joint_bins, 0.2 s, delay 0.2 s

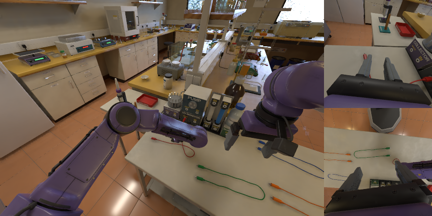R joints 151 49 59 117 -13 -111 93, 384 -177 1104, 0 0 -100, 0 100 0, 94. L joints 105 -5 50 76 -61 -124 3, 571 102 886, 41 76 -50, 88 -47 1, 36. Torso joints 696. Base. Camera 133 20 1423, 75 18 -64, 24 -97 0

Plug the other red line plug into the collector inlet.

128 128 128 128 128 128 128 255 122 123 120 112 146 123 135 99 128 128 128 128
